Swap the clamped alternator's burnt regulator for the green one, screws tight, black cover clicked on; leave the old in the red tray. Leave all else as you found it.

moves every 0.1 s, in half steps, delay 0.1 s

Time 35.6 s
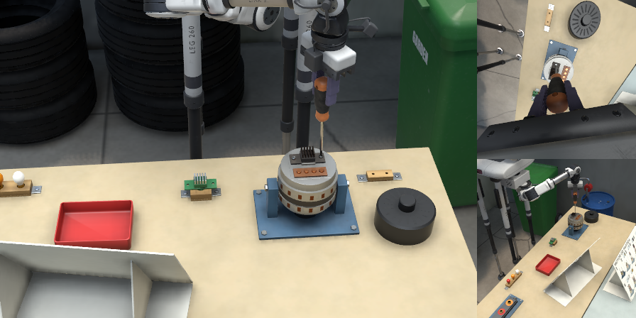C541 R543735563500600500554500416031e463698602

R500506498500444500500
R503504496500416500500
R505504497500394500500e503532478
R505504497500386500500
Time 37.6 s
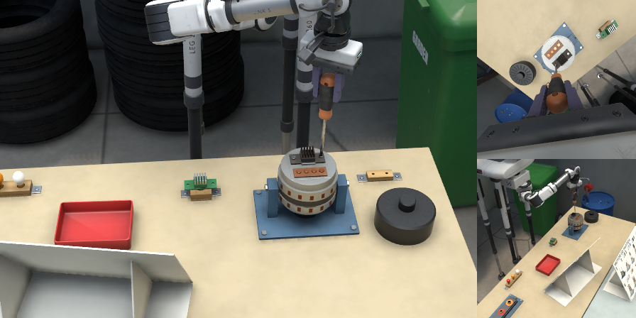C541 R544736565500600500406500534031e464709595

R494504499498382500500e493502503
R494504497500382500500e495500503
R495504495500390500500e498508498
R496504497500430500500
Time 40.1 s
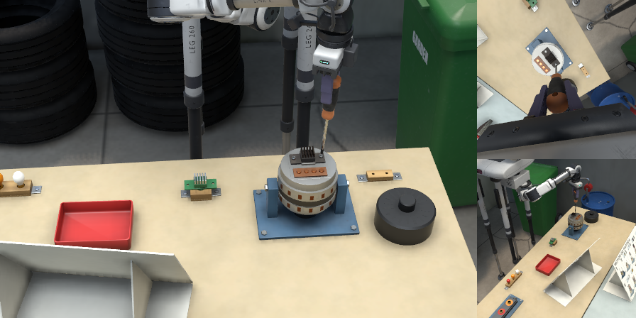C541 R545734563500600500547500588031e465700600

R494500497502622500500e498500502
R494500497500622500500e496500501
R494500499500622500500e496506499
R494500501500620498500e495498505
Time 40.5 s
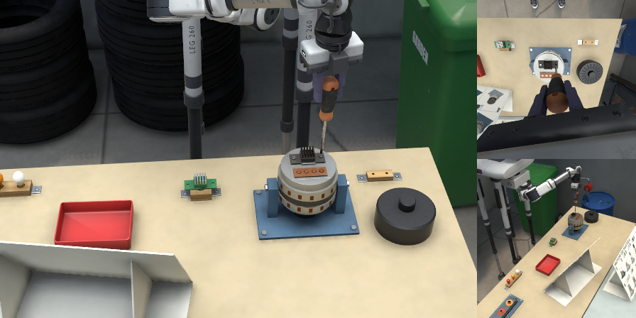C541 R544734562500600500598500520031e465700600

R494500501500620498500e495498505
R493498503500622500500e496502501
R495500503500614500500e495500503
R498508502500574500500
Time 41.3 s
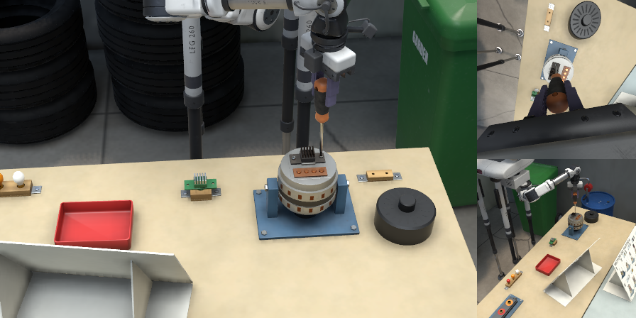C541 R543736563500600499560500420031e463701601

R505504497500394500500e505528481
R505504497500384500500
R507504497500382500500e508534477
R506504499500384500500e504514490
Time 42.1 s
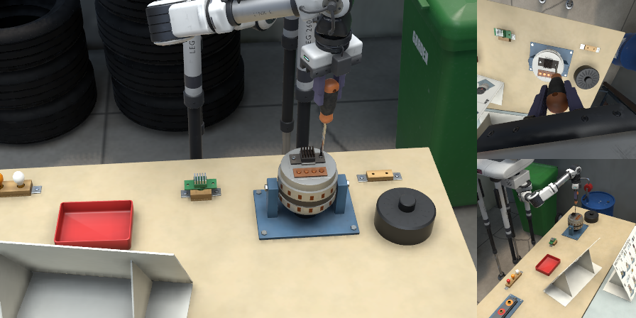C541 R545736562500600500583500556031e465709594

R503504505500382500500e500504498
R501504504500382500500e501506496
R501504504500384500500e495498503
R499504504500384500500e498506498
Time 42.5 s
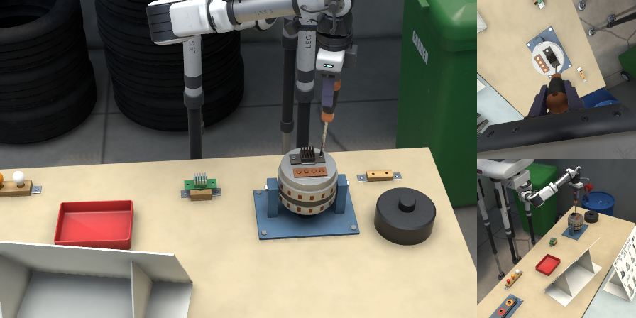C541 R545736563500600500513500599031e465709594

R499504506500382500500e496502501
R497504504500382500500e496504501
R495504503498382500500e493500505
R495504503498382500500e493500505
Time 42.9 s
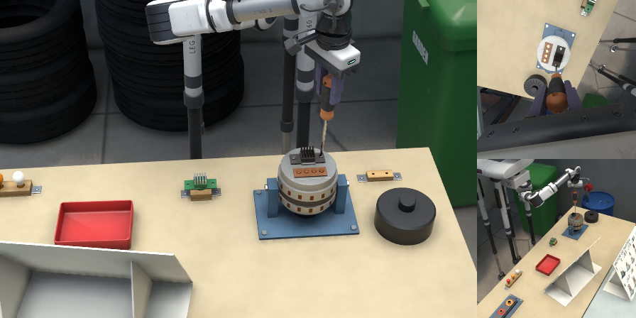C541 R545736564500600500435500576031e465709595

R496504501500382500500e494504501
R496504499500382500500e495498503
R494504499500384500500e493502503
R494504499498384500500e493504503
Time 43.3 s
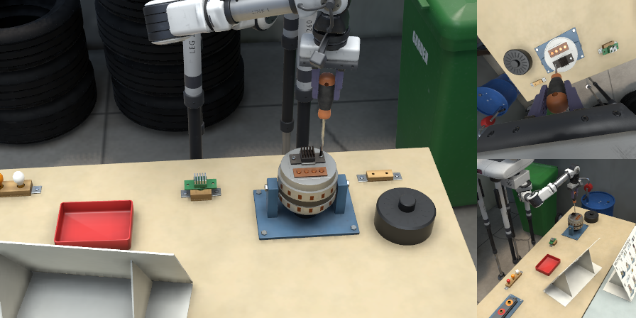C541 R544736565500600500400500503031e464709595

R494504497500390500500e499516494
R497504495500428500500
hold
R500504498500494500500
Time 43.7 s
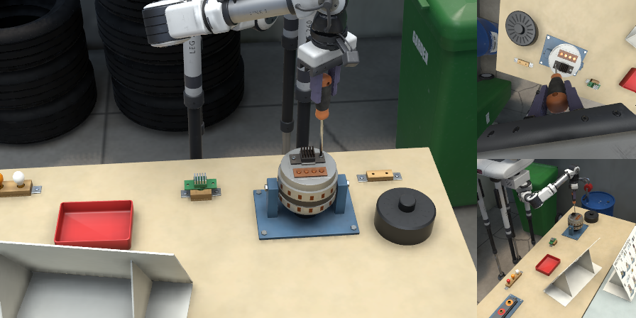C541 R543736565500600500422500437031e463711595

hold
hold
R500494500
R500486500500508500500
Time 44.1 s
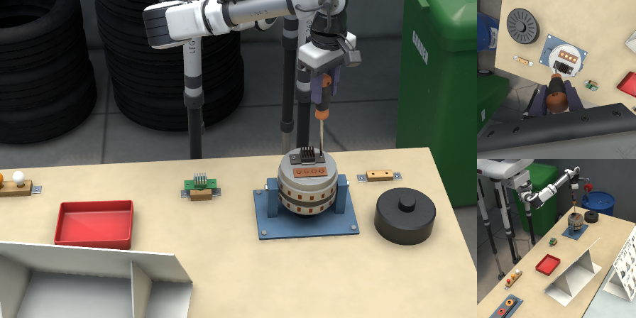C541 R543736565500600500424500435031e464711595

R502486502500548500500e500470514
R506494503500592500500e496454526
R506498503500616500500
R506500501500622498500
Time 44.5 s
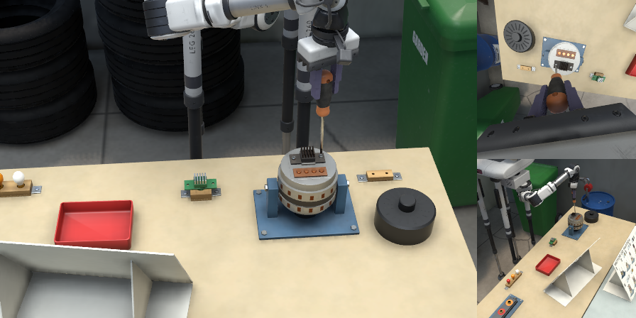C541 R543734565500600500407500464031e464706597

R506500499500622498500e504472515
R507500497500622500500e505486505
R507500497502622500500e506492501
R505500497502622498500e505500497
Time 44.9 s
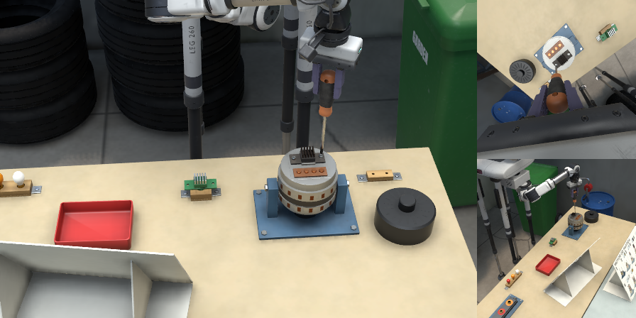C541 R544734565500600500413500549031e464700600

R503500494500620498500e503506494
R501500494500620500500e505504495
R501498494502622500500e505500497
R501498494502622500500e502498498
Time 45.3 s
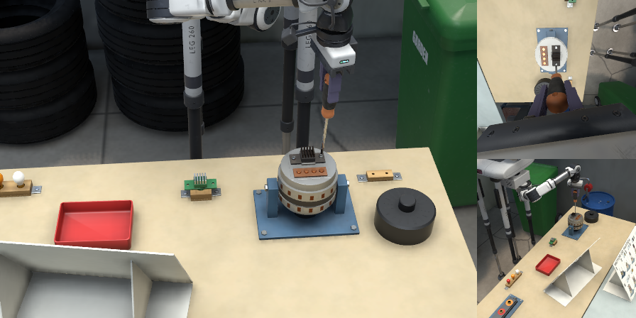C541 R545734564500600500482500598031e465700600

R499500494500622500500e502496502
R497502495500622500500e500500500
R496500497500622500500e498500502
R496498497500622498500e497498504
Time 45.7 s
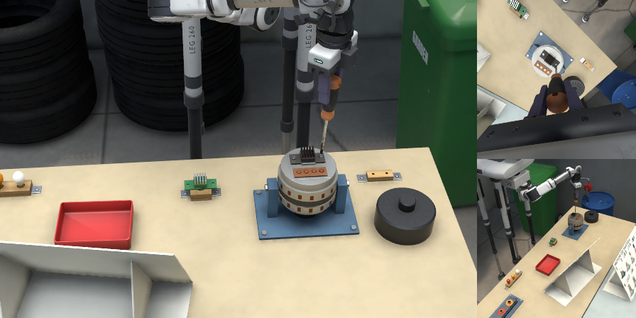C541 R545734562500600500565500576031e465700600

R494500497500622498500e496504501
R494500499500622498500e495500503
R494500499502622500500e495498503
R494500501502622500500e496502501
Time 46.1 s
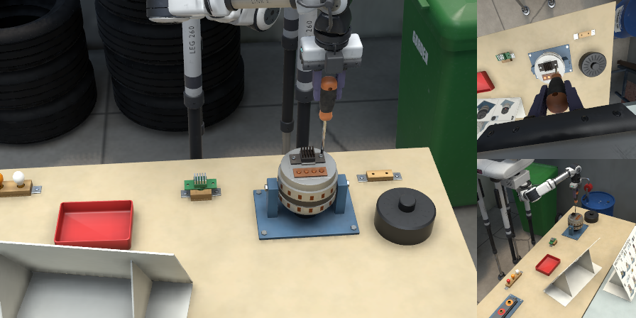C541 R544734562500600500600500498031e464700600

R493500503500622500500e494506499
R493502503500614500500e493504503
R497508504500572500500
R500514502500522500500
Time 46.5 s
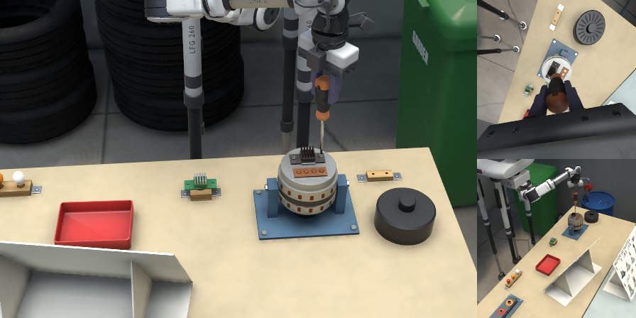C541 R543734562500600500563500423031e463700601

R502510498500478500500
R503504496500446500500
R505504497500416500500e503526482
R505504497500394500500e503528480
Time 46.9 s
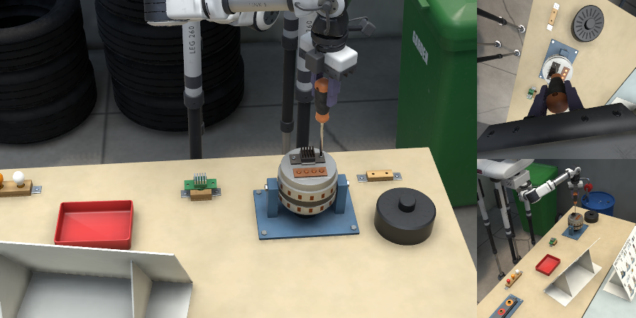C541 R543736562499600500569500427031e463703599

R505504497500384500500
R505504497500384500500e505528483
R504504499500384500500e503514492
R506504501498382500500e502502498
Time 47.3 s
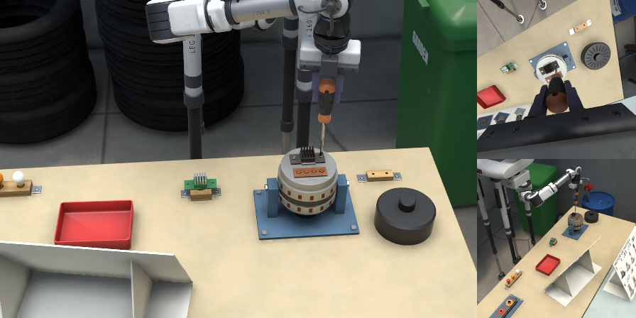C541 R544736562500600500600500497031e465708595

R506504503498382500500e503504496
R506504503500384500500e502496500
R504504503500382500500e503506496
R503504505500382500500e500502500
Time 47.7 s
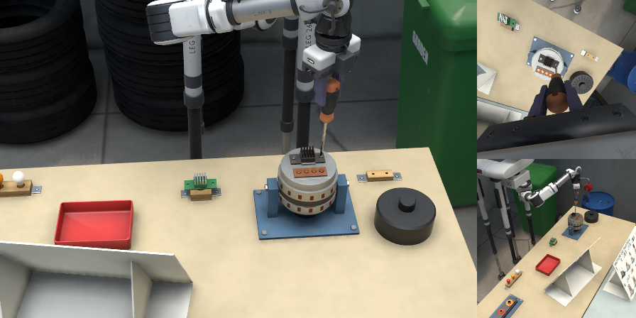C541 R545735563500600500569500572031e465708595

R501504504500382500500e498502500
R501504506500384500500e495498503
R499504506500384500500e496510497
R499504506500382500500e496506499
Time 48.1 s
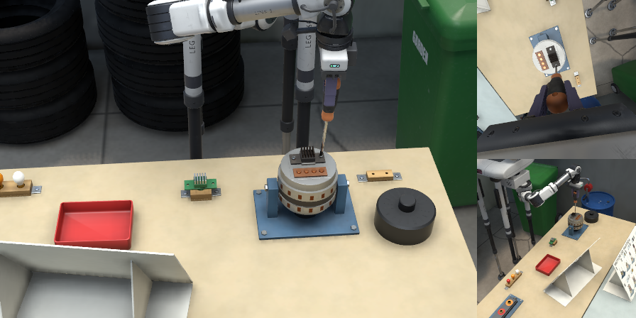C541 R545735564500600500493500600031e465708595

R497504504500382500500e495498503
R495504503500382500500e493502503
R495504503500382500500e493500505
R496504501500382500500e495502503
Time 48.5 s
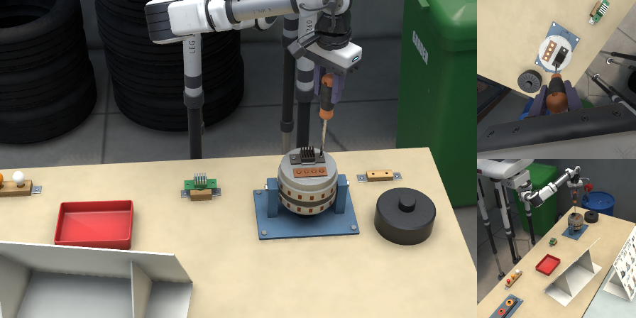C541 R545735565500600500421500561031e464709595

R494504501500384500500e495500503
R494504499500384500500e493500503
R494504497500382500500e496506499
R494504497500390500500e500522490
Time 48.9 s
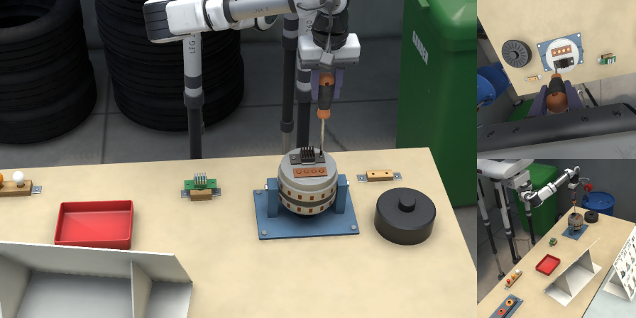C541 R543735565500600500402500482031e463708596

R496504497500430500500
R498504498500472500500
hold
hold
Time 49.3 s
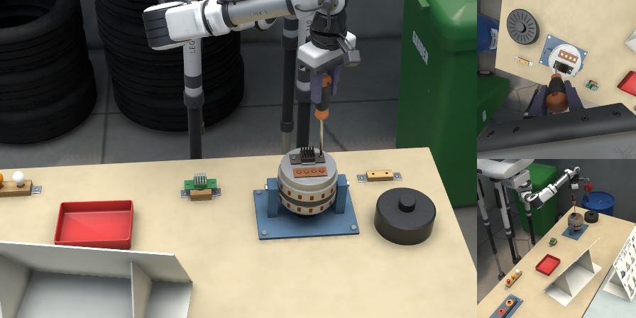C541 R543735565500600500423500436031e463712594

R500494500
R502486500500506500500
R504486501500548500500e502470512
R506494503500594500500e498454524
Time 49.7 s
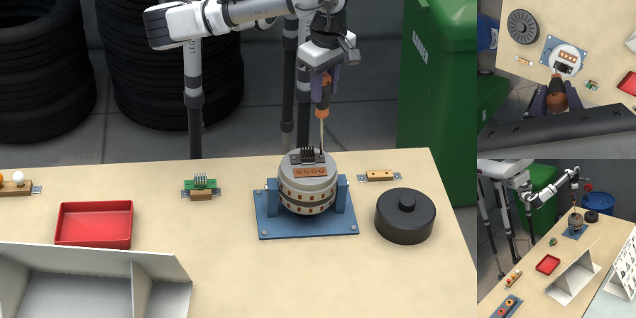C541 R543734564500600500423500437031e464711594

R506498503500616500500e497448530
R506500501500620500500e499448530
R506500499500622498500e503468519
R506500499500622498500e503486507
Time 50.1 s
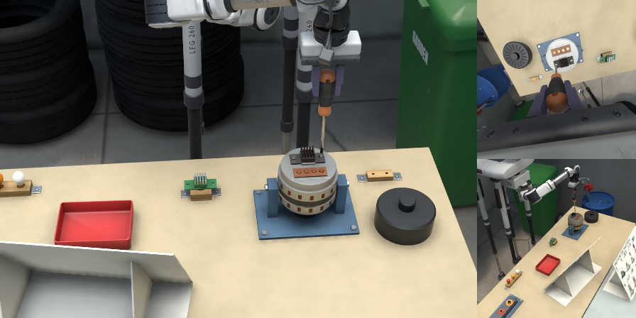C541 R544734565500600500400500507031e464701600

R505500497502622498500e504498499
R505500495502622500500e505504493
R503500494500622500500e505506493
R503500494500620500500e504500499
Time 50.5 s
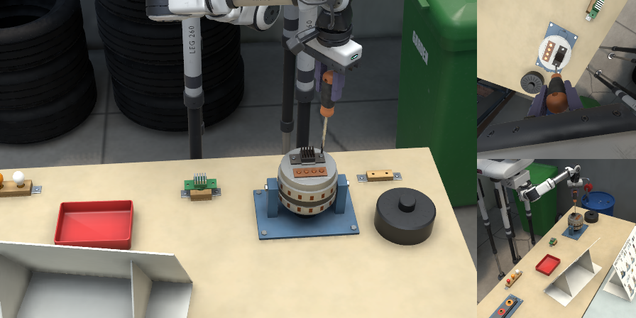C541 R545734564500600500442500582031e465699600

R501498494500620500500e503504496
R501498494500622498500e502498500
R499500496500622498500e500496502
R497500495502622500500e498504498
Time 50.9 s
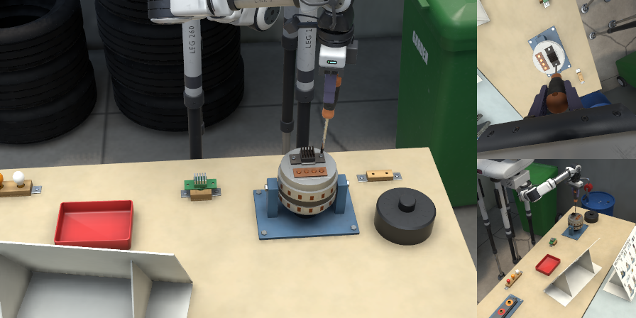C541 R545733563500600500526500597031e465700600

R495500495502622500500e500498502
R495502495500622498500e497498504
R494500499500622498500e494506501
R494498499500622498500e495498503
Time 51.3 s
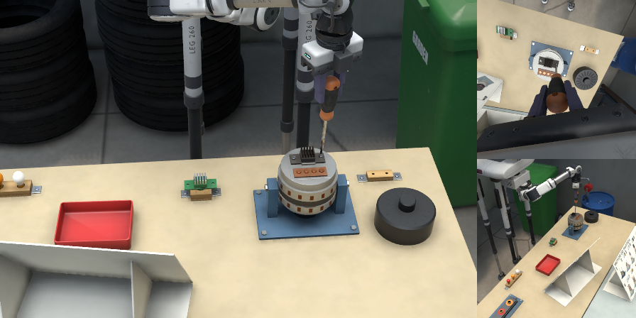C541 R544734562500600500591500541031e465699600

R494500499502622500500e497498504
R494500501500622500500e496502501
R495500503500622500500e493502503
R495500503500614500500e494506499
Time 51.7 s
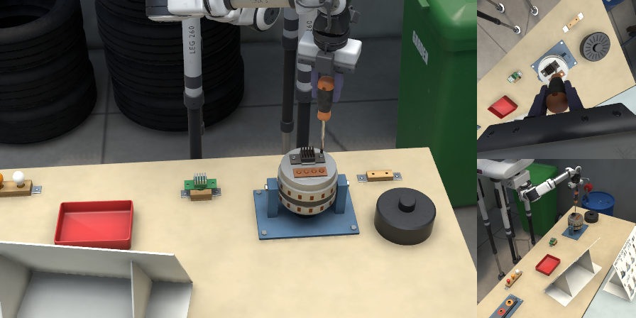C541 R543734562500600500590500456031e464700600

R497508504500572500500
R500514502500522500500
R500512498500478500500
R503504496500446500500
